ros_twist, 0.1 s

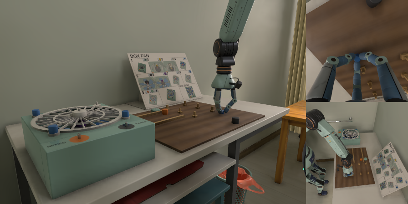R 458 -239 28, -1 0 -100, 78 62 -1, 14, tips 0 -14 147, 13 8 146, -14 8 147. Base. Camera -21 526 255, 76 -62 -22, -63 -77 -2

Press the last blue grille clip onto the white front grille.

twist: {linear: {x: 0.000, y: 0.000, z: 0.050}, angular: {x: 0.00, y: 0.00, z: 0.00}}
gripper: {position: 0.001}
thumb: {thumb_x: 0.000, thumb_y: 0.000, thumb_z: 0.000}
index: {index_x: 0.000, index_y: 0.000, index_z: 0.000}
middle: {middle_x: 0.000, middle_y: 0.000, middle_z: 0.000}
cmd_vel: {linear: {x: 0.000, y: 0.000}, angular: {z: 0.00}}
